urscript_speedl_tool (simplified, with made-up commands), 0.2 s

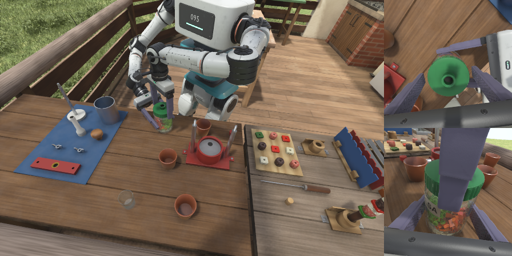R -98 623 599, 65 42 -63, -70 0 -72, 88. L -103 545 602, 0 100 0, -65 0 76, 106. Base. Camera 670, 4 74 67, 100 -6 0

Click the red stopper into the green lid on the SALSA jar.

right: speedl(in_tool([0.000, 0.000, 0.000, 0.00, 0.00, 0.00]), a=5)
right: rq_move(107)
left: speedl(in_tool([-0.003, -0.004, -0.105, 0.00, 0.00, 0.00]), a=5)
left: rq_move(44)
set_base([0.000, 0.000, 0.00])
